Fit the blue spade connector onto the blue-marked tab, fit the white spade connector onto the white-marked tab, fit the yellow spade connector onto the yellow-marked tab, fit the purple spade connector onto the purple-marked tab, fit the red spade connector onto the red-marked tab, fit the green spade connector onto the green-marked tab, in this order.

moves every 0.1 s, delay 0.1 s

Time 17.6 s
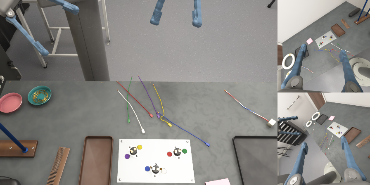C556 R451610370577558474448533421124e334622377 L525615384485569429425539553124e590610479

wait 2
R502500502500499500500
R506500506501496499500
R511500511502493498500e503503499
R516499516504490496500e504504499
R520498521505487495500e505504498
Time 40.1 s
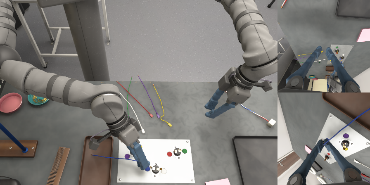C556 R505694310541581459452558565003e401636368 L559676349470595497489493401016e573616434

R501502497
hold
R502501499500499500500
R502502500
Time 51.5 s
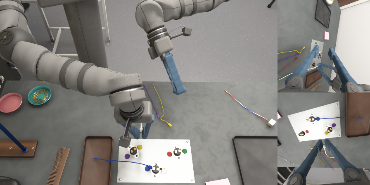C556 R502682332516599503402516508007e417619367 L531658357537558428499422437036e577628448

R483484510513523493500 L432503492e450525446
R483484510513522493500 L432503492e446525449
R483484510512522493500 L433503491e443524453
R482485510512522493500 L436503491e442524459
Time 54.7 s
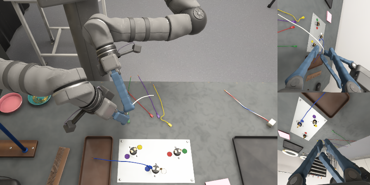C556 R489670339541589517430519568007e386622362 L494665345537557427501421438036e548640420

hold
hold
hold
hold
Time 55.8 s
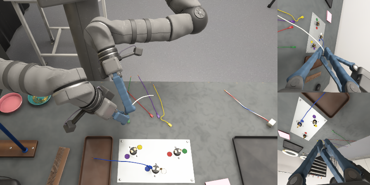C556 R489670340541589517430519568007e386622362 L494666344537557427501421439003e548639420

hold
hold
hold
hold
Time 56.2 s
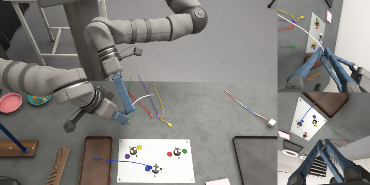C556 R489670340541589517430519568007e386622362 L494666344537557427501421439003e548639420

hold
R500500500500500500510
R500499500500500500509
hold
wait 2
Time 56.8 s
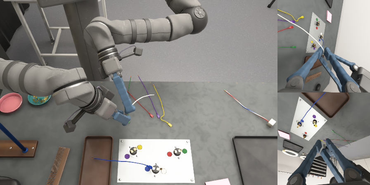C556 R489670340541589517430519568016e386622362 L494666344536557427501421439003e548639420

hold
R499499500
R498496499
R496493498499499500500
R492490498498497501500
R488490498497494502500
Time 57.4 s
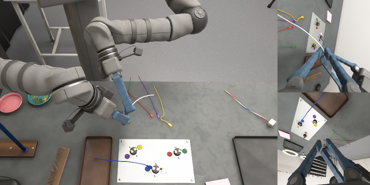C556 R488669339541590517429519568016e386622362 L494666344536557427501421439003e548639420

R484495499495490503500
R482503501493485504500
R481509502491482505500
R480512502490480506500
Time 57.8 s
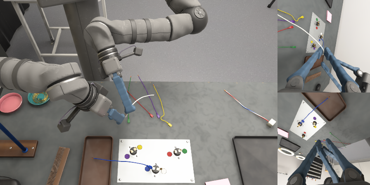C556 R483667339537592516422521559016e384620361 L494666344536557427501421439003e548639420

R480513502490480506500
R479513503490480506500
R479513503490479506500
R479513502490479507500
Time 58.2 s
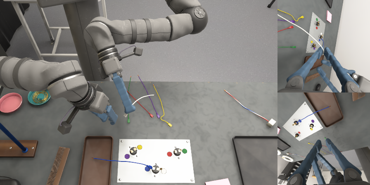C556 R477671340528595513410521539016e382620361 L494666344536557427501421439003e548639420

R480513502490479507500
R481512502490481506500
R485510502492484505500
R488508501494488504500
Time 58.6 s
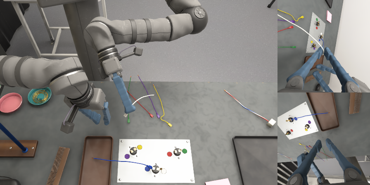C556 R471675341519598508403518516016e380621362 L494666344536557427501421439003e548639420

R493505501496492502500
R496503500498496501500 L501501499
R498501500 L503502496501502500500
L508504492502506499500
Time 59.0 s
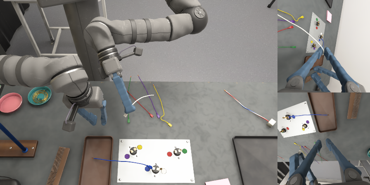C556 R469677341516599505402516507016e379622362 L494667344536557427501421439003e548639420

L514506484503512498500
L520509477504517498500
L524511472506521497500
L527511470506523497500
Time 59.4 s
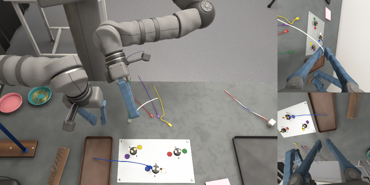C556 R469677341516599505401516507016e379622362 L499669339530559425492423436003e554634422

L528511469507524497500
L528511468507525497500
L529511468507525497500
L529511468506525497500e520474514
